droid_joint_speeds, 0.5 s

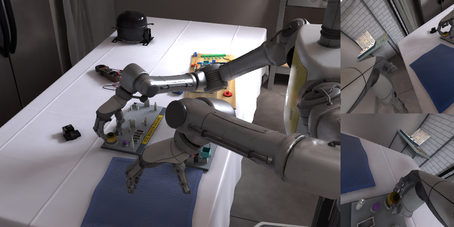R joints 44 28 -39 94 41 -69 15, 720 -88 51, 3 2 -100, 80 59 3, 31, tips 15 27 134, 26 75 135, 6 74 135, -11 47 60. L joints 64 110 -59 131 -99 55 -131, 454 359 256, 0 0 -100, -100 0 0, 104, tips 9 10 133, 25 -112 135, 6 -113 135, -11 -113 131. Torso joints 661. Base. Camera 327 1006 875, 13 -83 -54, -99 -15 -1

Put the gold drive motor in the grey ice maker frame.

[-0.04, -0.01, -0.01, -0.02, -0.04, 0.05, 0.00, 0.84, 0.000, 0.000, 0.000, 0.000, 0.000, 0.000, 0.000, 0.000, 0.000, 0.000, 0.000, 0.000, 0.00, 0.00, 0.00, 0.00, 0.00, 0.00, 0.00, 0.00, 0.000, 0.000, 0.000, 0.000, 0.000, 0.000, 0.000, 0.000, 0.000, 0.000, 0.000, 0.000, 0.000, 0.000, 0.000, 0.000]
